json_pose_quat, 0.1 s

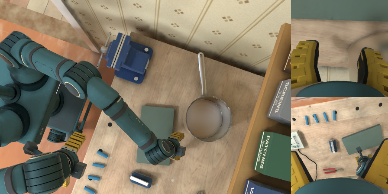R 459 -74 1265, 0 0 -100, 0 100 0, 87. L 770 38 951, 43 16 -89, -17 98 10, 56. Camera 618 101 1985, -3 7 -100, 94 34 -1
{"right": {"position": [0.459, -0.074, 1.265], "rotation": [0.000, 0.000, 1.000, 0.000], "gripper": 0.087}, "left": {"position": [0.770, 0.038, 0.951], "rotation": [0.224, -0.071, 0.970, 0.068], "gripper": 0.056}}

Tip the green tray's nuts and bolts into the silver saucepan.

{"left": {"position": [0.773, 0.038, 0.933], "rotation": [0.202, -0.118, 0.972, 0.029], "gripper": 0.053}}
